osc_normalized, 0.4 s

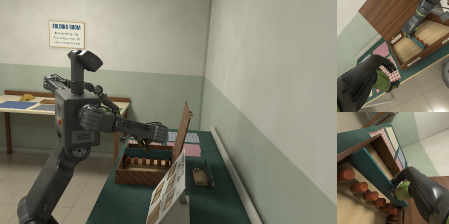R 468 100 111, 45 -11 -89, 48 86 13, 0, tips 15 38 124, 24 52 126, 6 53 125, -10 43 56, -22 41 51. L 333 378 249, -1 -1 -100, -85 52 0, 30, tips 15 -25 125, 23 -69 126, 6 -70 126, -10 -41 66, -21 -39 60. Base. Camera -302 -1457 777, 49 84 -23, 87 -49 6

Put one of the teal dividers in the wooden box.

[-0.004, 0.001, -0.051, 0.000, 0.000, 0.000, 1.00, 0.000, 0.000, 0.000, 0.000, 0.000, 0.000, 0.000, 0.000, 0.000, 0.000, 0.000, 0.000, 0.000, 0.000, 0.000, 0.000, 0.000, 0.000, 0.000, 0.000, 0.000, 0.37, 0.000, 0.000, 0.000, 0.000, 0.000, 0.000, 0.000, 0.000, 0.000, 0.000, 0.000, 0.000, 0.000, 0.000, 0.000, 0.000, 0.000, 0.000]
